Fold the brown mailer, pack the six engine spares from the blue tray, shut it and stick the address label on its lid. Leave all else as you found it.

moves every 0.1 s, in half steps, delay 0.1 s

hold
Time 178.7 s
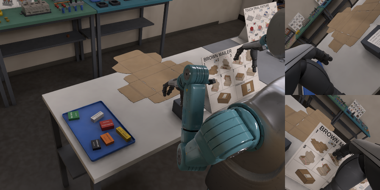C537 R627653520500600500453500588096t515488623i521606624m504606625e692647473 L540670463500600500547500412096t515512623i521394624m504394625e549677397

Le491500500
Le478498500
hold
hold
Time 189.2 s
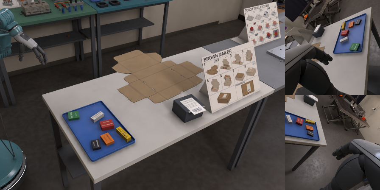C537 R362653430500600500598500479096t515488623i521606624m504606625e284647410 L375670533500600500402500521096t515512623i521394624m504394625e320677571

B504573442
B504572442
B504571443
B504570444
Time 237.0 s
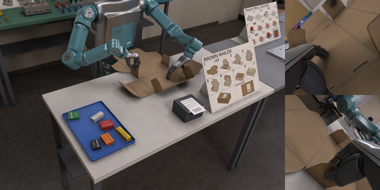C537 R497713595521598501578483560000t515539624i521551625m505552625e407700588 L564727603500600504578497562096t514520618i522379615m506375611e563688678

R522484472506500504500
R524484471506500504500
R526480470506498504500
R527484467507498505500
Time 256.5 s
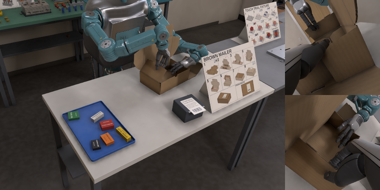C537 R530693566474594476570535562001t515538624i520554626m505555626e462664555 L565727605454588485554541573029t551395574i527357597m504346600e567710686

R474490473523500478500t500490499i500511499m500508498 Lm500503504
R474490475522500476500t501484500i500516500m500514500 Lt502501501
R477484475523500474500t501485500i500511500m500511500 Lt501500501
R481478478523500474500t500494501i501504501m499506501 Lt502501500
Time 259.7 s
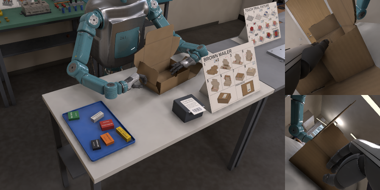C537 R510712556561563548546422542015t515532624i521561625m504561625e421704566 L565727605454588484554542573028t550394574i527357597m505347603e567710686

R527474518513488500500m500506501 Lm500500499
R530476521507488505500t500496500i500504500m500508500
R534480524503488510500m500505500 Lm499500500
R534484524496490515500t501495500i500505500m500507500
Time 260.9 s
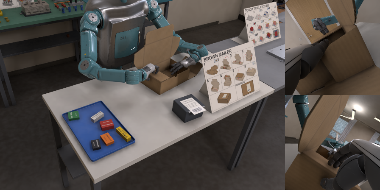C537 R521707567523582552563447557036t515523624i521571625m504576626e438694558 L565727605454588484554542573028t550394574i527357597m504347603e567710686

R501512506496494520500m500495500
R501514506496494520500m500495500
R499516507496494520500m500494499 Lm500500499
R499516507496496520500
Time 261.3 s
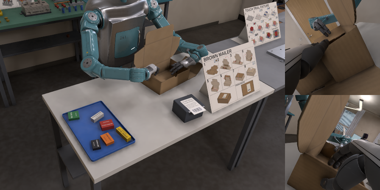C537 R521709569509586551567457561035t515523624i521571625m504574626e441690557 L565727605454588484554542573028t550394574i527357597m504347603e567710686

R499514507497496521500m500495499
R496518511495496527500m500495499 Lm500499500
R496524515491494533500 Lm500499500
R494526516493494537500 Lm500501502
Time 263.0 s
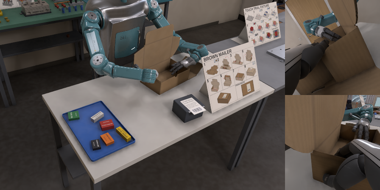C537 R514719574463579549574493567016t517535622i521565624m504567624e451687558 L565726605454588485554541573028t550395574i527357597m504347602e567710686

R496502495t500515495i500485495 Lt505501500
R496502495t498510497i499488497m500492498
R496502497t498509497i499490497m500493498 Lt502501500
Rt498512496i499488496m500492497
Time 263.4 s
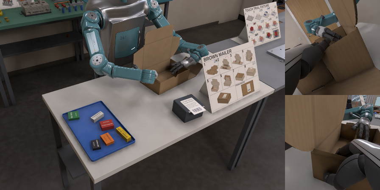C537 R514719573463579549574493567014t517535622i521563624m504565625e451687558 L565726605454587485554541574029t555396574i527357597m505347602e567709686

Rt499515495i499486495m500491497 L500502500
Rt499518493i499484494m500490496 Lm499499500
hold
R500506500t499519493i500482494m501488496
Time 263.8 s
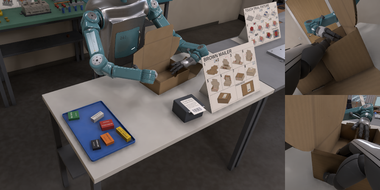C537 R514719573463579549574493567013t517536622i520563624m504564625e451687558 L565726605454587485554541574030t555396574i527357597m505346602e567709686

R500510500 Lm500499499
R500512500 Lm500500499
R501514502
Lm500499499
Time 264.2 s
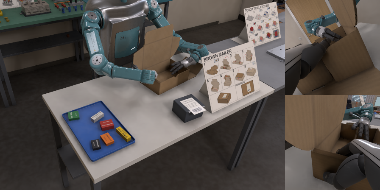C537 R514719573463579549574493567010t518536622i522561624m505562625e451687558 L565726605454587486554541574030t555396574i527357597m504346601e567709686

Lm500501500
Rt497519493i499486494 Lm500502502
hold
R501512502
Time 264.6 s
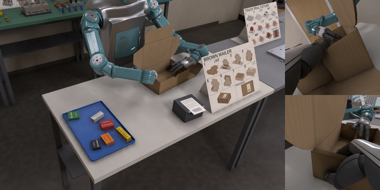C537 R514719573463579549574493567009t518536622i522560624m505560624e451687558 L565726605453587486554541574029t555396574i527357597m504347602e567709686

R501516502 Lm501501501
R501522502 Lm501500500
R502526504501500502500t496519492m500493496
R502528504t500521491i498488495m500495497 Lm500500501
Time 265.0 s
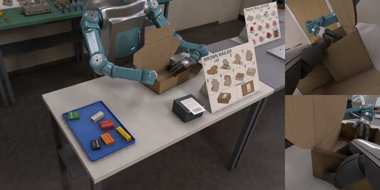C537 R514720573463579549573493567007t518536622i522558623m505558623e451687558 L565726605453587486554541574029t555396574i527357597m505347602e567709686

R502532504 Lm500500501
R502536504 Lm499500500
Rm500496499 Lm500499499
Rm500497499
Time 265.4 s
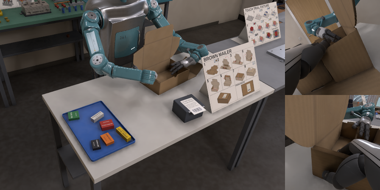C537 R514721573464581547573493568005t521537622i521557623m505557622e451687558 L564726605453587486554541574029t555396574i527357597m504347603e567709686

Lm500500499
R501532506 Lm500503502
Lm500501501
Lm500499499
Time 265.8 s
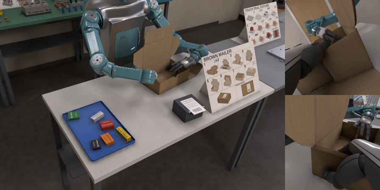C537 R514721573464581546572493569004t521537622i521556623m505556622e451687558 L564726605453587486554541574029t555396574i527357597m505347603e567709686

Rt497517493i500493497m500499500
Rt496511496i500497499m500501501 Lm499499499
R501532506t495508498i500499500m500503501
Rt495505499i500501500m500503501
R500534504t495504499i500503501m500503501 Lt499500500
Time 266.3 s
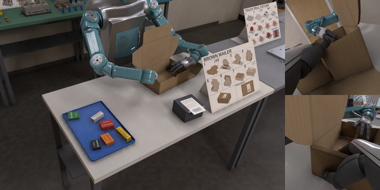C537 R514721573465582546573493568007t521535623i521556623m505558623e451687558 L565726605453587486554541574030t555396574i527357597m504346601e567709686

R498532505t496504499i500504501m499503501 Lm500500499
R498532505t496503499 Lt500499500
R497532504i500502501 Lt500499500m501500500
R495532504t497503500i500502501 Lm501501501
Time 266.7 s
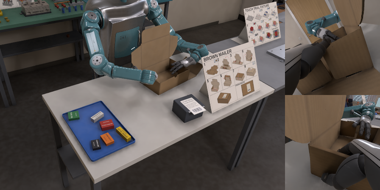C537 R515722573466582545573493568013t518532623i521560624m504561624e451688559 L565726605453587486554541574030t555396574i527357597m504346601e567709686

R495532503 Lt501500500
Rt498503499 Lt502501500
Rt498503499m500501501 Lt501501500m500501501
Ri500501500 Lt501500500
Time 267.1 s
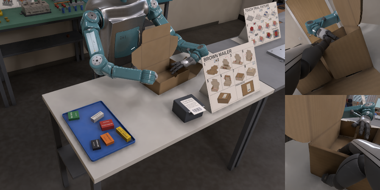C537 R515722573466583545573493568015t517531624i521561625m504561624e451688559 L565726605453587486554541574029t556396574i527357597m505347602e567709686

Rt498504499i500499500m500499500 Lt499500500m500501501
Lm500501501
hold
Lt499500500
Lt500500501m500500501
Rt498499501i500502501m500502501 Lt501500500
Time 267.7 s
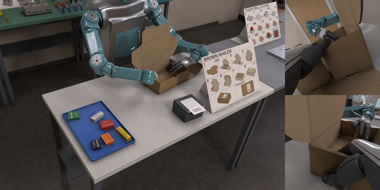C537 R515722573467583545573493568014t517531624i521560625m504561624e450688558 L565726605453587486554541574028t555396574i527357597m505348603e567709686

R495528504 Lt499499500m500499500
R495524504 Lt499500500m499498498
R495520504t498501500i500501500
R495516504 Lt501500500m499500500
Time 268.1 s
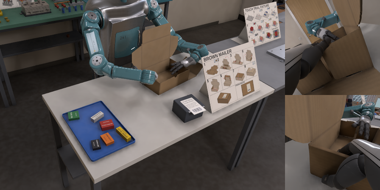C537 R515722573466582546573493568018t515530625i521562625m504562625e450688559 L565726605453587486554541574029t556396574i527357597m504347603e567709686

R495516504 Lt499499500m500499499
Rt500502499
Lt501500500m501501500
Lt499500500m501502502
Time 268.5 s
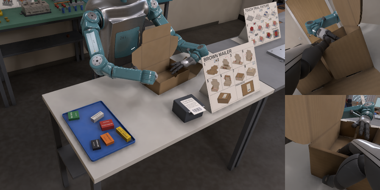C537 R515722573465581547574493567018t514530625i521563625m504562625e451688559 L565726605454587485554541574029t555396574i527357597m504346602e567709686

Lm500501500
Rt501503500 L503494496t497499500m500499498
L505478493t501500500
L507468492t501500500m500499499
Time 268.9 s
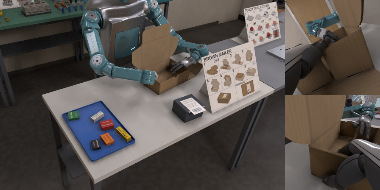C537 R515722573465581547574493567017t514530625i521563625m504562625e451688559 L565724604453587486554541574029t554396574i527357597m504347601e568709685

Rt502503499 L507466492t502501500
L512456503490498498500m500500501
L519442517478496495500
L531442532475496494500t499500500
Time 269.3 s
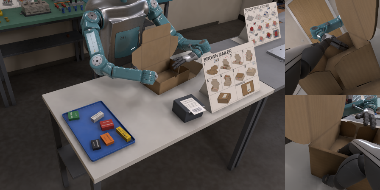C537 R515722573465581547573493567017t515531624i521563625m504562625e451688559 L568714605455587478553545571030t556396574i527357597m504346601e570707687

L543448539478496495500t499500500
L556456542480498496500
L565462544483498497500
Rt501503499 L570464544486498498500
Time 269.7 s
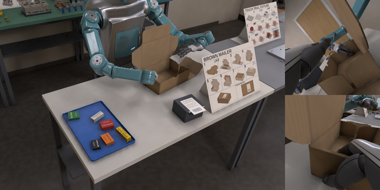C537 R515722573465581547573493567017t515531624i521563625m504562625e451688559 L577704613459584465554553565030t555396574i527357597m504346602e572706692

L571464546486498498500
L571464546485498496500
L569464547487498495500
L549474532490498498500
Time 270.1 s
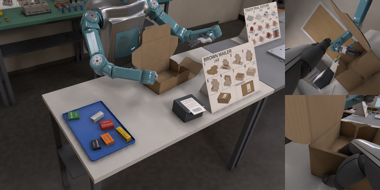C537 R515722573465581547573493567017t515531624i521563625m504562625e451688559 L592696623461580455554559560030t555396574i527357597m504346602e577701697

Rt501504500 L521490512
hold
L501504497502500499500
L501504497
L501502497t506503502i499502503m500501501
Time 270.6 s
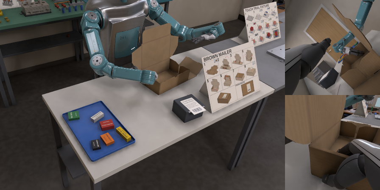C537 R515722573465581547573493568017t515531625i521563625m504562625e451688559 L597693626462579452554561558030t555396574i527357597m504346602e580698698

Lt521524515i498512512m500509509
Rt501503499 Lt519553533i496523520m500525518
Lt492579544i496531521m500532518
Lt448589535i497522513m500532513
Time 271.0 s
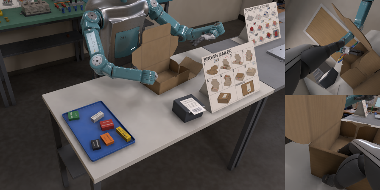C537 R515722573465581547573493568017t515531625i521563625m504562625e451688559 L597693626463579452554561558056t574445607i523379617m504370619e580698698

Lt448565517i498515507m500520506
Lt461532503m500513503
Lt484515497
Lt491507498
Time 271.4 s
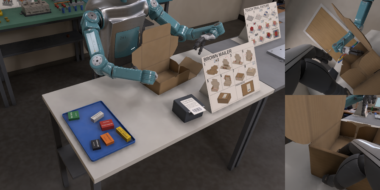C537 R515722573465581547573493568017t515531624i521563625m504562625e451688559 L597693626462579452554561558096t522506625i521393624m505391625e580698698

hold
L502502499t497500500i500503501m500502500
L521520516490498498500t499493501i500512502m500507500
L544546541480496494500t500489501i500516501m500512499
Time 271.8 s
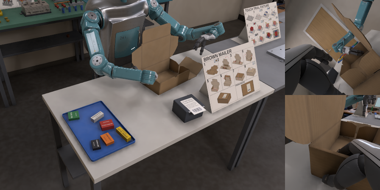C537 R515722573465581547573493568017t515531624i521563625m504562625e451688559 L598695627463578450554562557096t515510624i521399625m505396626e579699699

L544572541478496495500t500487501i500513501m500511500
L523592520483498497500i500511500m499512500
L506574504i500511500m499512500
L500534500497500499500i500510499m500512500
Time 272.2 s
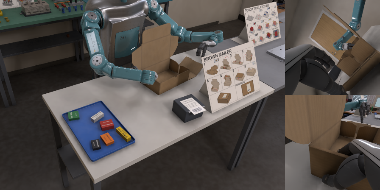C537 R515722573465581547573493568017t515531624i521563625m504562625e451688559 L604710632466572440555567550067t515496626i521416626m504412625e576703703

L502506499t500498498i500511500m500512500
Lt500493499i500510500m500512500
L501500497502500499500t500490500i500505500m500511500
Lt500489500i500504500m500505500
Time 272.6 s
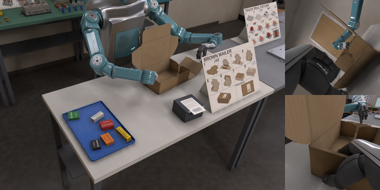C537 R515722573465581547573493568017t515531624i521563625m504562625e451688559 L604711632466572439555567550048t515490625i521428625m504427625e576704703

Lt500489500m500503500
L502502499t500493500i500501500m500501500
Lt500493499i500506499m500504499
Rt501504499 Lt500498500i501500500m500501500
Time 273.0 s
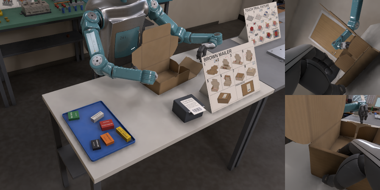C537 R515722573465581547573493568017t515531624i521563625m504562625e451688559 L604711632467572440555567550034t515479624i521431625m504430625e576703703

Lt500495499i500502499m500501499
Lt500498500i500497500m500498500
Lm500499500
Rt501503499 Lm500499501
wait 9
L503502496
hold
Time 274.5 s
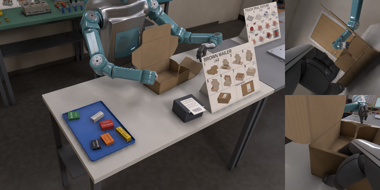C537 R515722573465581547573493567017t515531624i521563625m504562625e451688559 L604711632467572440555567550031t515476624i521430625m504430626e576703703

hold
L490518483t500499500m500502500
L478532468500502500500t500496500i500504500m500504500
L473536462500504500500m500504500
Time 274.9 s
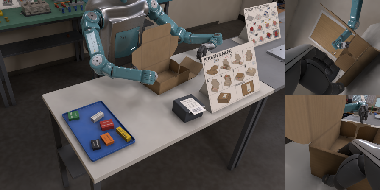C537 R515722573465581547573493567017t515531624i521563625m504562625e451688559 L603712631467572440555567550031t515476624i521430625m504430626e575704702

L476532465500504500500t500496500i500504500m500505500
L484522476t500496500i500504500m500506500
Li500504500m500506499
Lt499497500i500504500m500506499
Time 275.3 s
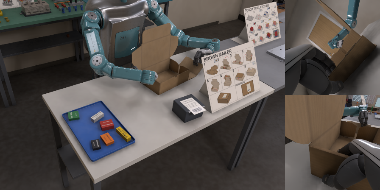C537 R515722573465581546573493568017t515531624i521563625m504562625e451688559 L598719624465572440556567548019t516471624i521436625m504437626e573707698

Lt499497500i500504500m500505500
Lt500496500i500504500m500504500
Lt500496500i500504500m500504500
Lt500496500i500504500m500505500
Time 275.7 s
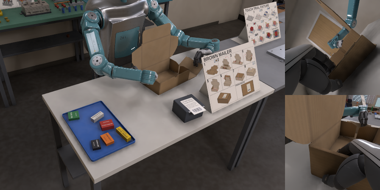C537 R515722573465581547573493568017t515531624i521563625m504562625e451688559 L598719624465572440556567548011t515467624i521440625m504443625e573707698

Rt500504500 Lt500496500i500504500m500505500
Lt500496500i500504500m500504500
Lt500496500i500505500m500501500
Lt500501500i500505500
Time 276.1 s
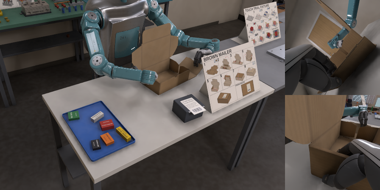C537 R515722573465581547573493568017t515531625i521563625m504562625e451688559 L598719625465572440556567548002t515463624i521445625m504447626e573707698

Lt500494498i500503499m500503499
Lt502482493i499509495m501507496
Rt501503499 Lt503472487i498515492m501510495
Lt503471486i498516491m501510494
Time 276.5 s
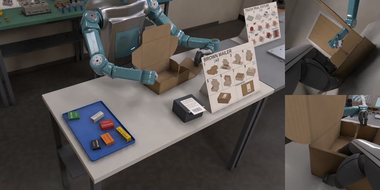C537 R515722573465581547573493568016t515531625i521563625m504562625e451688559 L598719624465572440556567548000t515462624i521448625m504449625e573707698

L501498497504500498500i500516492
Rt501503499 L494476492514502491500t503473487
L486454485524504482500i495514493m500510495
L479448479528506480500i496515493
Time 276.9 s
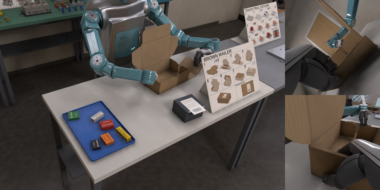C537 R515722573465581546573493568017t515531625i521563625m504562625e451688559 L597715623468577445560561552000t516461624i523448624m505449625e574705698

L477454475524504482500
L476456474524504484500
R497516504 L476458474524504484500
L476466474524502482500
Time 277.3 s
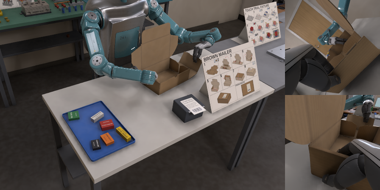C537 R515722573465581547574493567016t515531624i521563625m504562625e451688559 L592705619478590462569542559000t515460623i517448624m505448625e578699694

L474474473525500479500
L471478472527500478500
L471480472527502478500e520458468
L473480471527502478500e524450471
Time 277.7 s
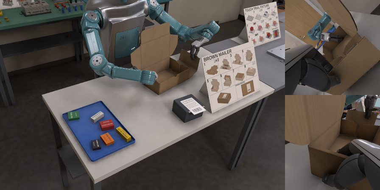C537 R515722573465581547574493567016t515531624i521563625m504562625e451688559 L587700615493598481574517565000t514460623i517448624m505448625e582692688

L473482471527500478500t504474488i502516492m500512494e521446465
L467484467526500481500e513448458
L463486464525500483500e505448451
L462486463526498485500i495512494e500446445
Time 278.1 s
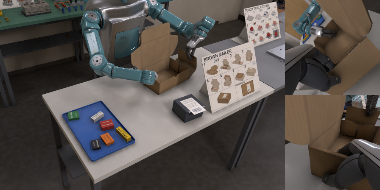C537 R515722573465581547574493567017t515531624i521563625m504562625e451688559 L581696609510600501575492565000t516461624i526449624m506449625e585681679

L459488460526498485500e496444440
Rt500503499 L445492451526500481500e488436433
L437498442524500475500i497514493m499511493e474436424
L437504443522500476500e466440425
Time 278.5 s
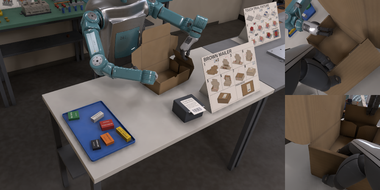C537 R515722573465581547573493568017t515531624i521563625m504562625e451688558 L573694602521596519573472562000t515460624i522448625m506449626e584671669

L446510453517498481500e462458434
L469508473510498489500
Lt503480492i497511495m501509496
L507500505495502507500t501493498i499504499m500503499
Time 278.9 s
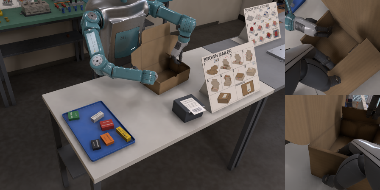C537 R515722573465581547573493568017t515531624i521563625m504562625e451688559 L563695593535588531566453558000t515460624i523448625m504448625e577661656

Rt501504499 L518494514489502514500t500501500i501500500m500500499
L524492517485500516500t500501500i501499500m500499499
L527492518485500516500t500499499i500501499m500501499
L528492522485500520500t500499500i500500499m500501500
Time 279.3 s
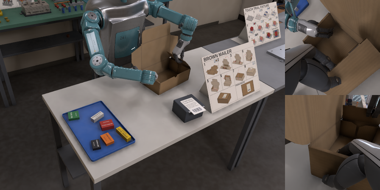C537 R515722573465581547573493568017t515531624i521563625m504562625e451688559 L566693596528593524570463561001t515463624i523446625m504446626e582664663

L531490523483500524500t500503500i500497500m500497500
L531492523479500526500t500510500i500489500m500488500
L531490523479500526500t501515500i499486500m500487499
L526484521477500526500t501514500m500489500
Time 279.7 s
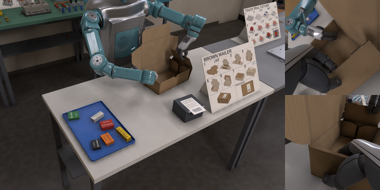C537 R515722573465581547573493568017t515531624i521563625m504562625e451688559 L571692600514598512575481564009t515466624i523442625m504442625e586668671

L522478518475500527500t500505500i499495501m500495500
L524476517476500525500t500499500
L527480520478500524500t500494500i499501500m500503500
L543494535478500528500t500492500i499506500m500505500
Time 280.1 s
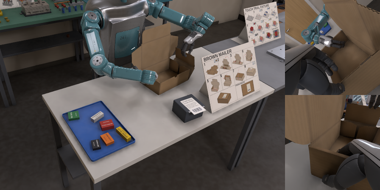C537 R515722573465581546573493568017t515531624i521563625m504562625e451688559 L576686605493599492575511565030t515477624i522432626m504432625e589674684

L560506551475500532500t500495500m500505500
Rt501505500 L568514558475500532500t500496500i500505500m500505500e502526565
L569520560476500529500t500496500i500504500m500504500
L571532559478500528500i500503500
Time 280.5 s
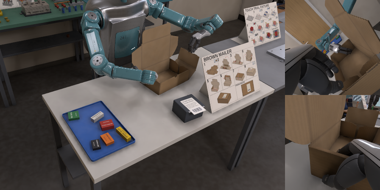C537 R515722573465581546573493568017t515531624i521563625m504562625e451688559 L585686614474594476571535561018t515471624i521437626m504438625e589679694

L566540555480502527500t500496500
L541530534488502517500t500496499i500504499m500502499
L513512509496500506500t500499500i500501500m501500500
Rt501504498 Lm500499500
